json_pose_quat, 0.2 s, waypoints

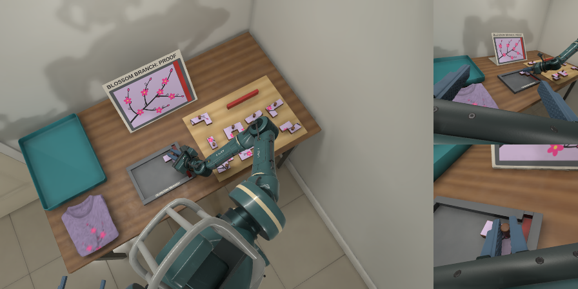R 491 -178 37, 83 20 -51, 24 -97 1, 13. L 260 327 287, 67 -74 -8, -74 -66 -11, 110. Base. Camera 37 -42 1349, 25 -23 -94, -67 -74 0
{"right": {"position": [0.491, -0.178, 0.037], "rotation": [0.055, -0.863, -0.110, -0.490], "gripper": 0.013}, "left": {"position": [0.260, 0.327, 0.287], "rotation": [0.239, 0.655, -0.334, 0.634], "gripper": 0.110}, "base": [0.000, 0.000, 0.000]}

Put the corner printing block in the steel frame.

{"right": {"rotation": [0.054, -0.864, -0.111, -0.489], "gripper": 0.003}, "left": {"position": [0.261, 0.327, 0.287]}}
